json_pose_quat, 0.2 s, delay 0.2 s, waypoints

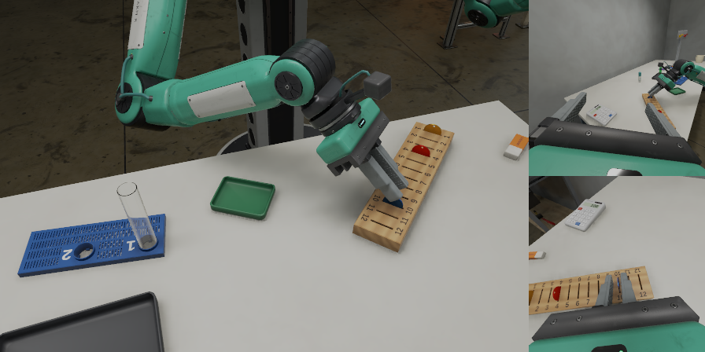R 671 -117 59, 58 44 -68, 61 -79 0, 15. L 608 261 241, 62 -78 -10, -77 -58 -27, 110. Camera 998 -418 485, -68 22 -69, 35 94 -4
{"right": {"position": [0.671, -0.117, 0.059], "rotation": [0.127, -0.868, -0.295, -0.380], "gripper": 0.015}, "left": {"position": [0.608, 0.261, 0.241], "rotation": [0.203, 0.618, -0.410, 0.640], "gripper": 0.110}}

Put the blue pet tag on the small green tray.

{"right": {"position": [0.672, -0.116, 0.049], "rotation": [0.127, -0.867, -0.295, -0.381]}}
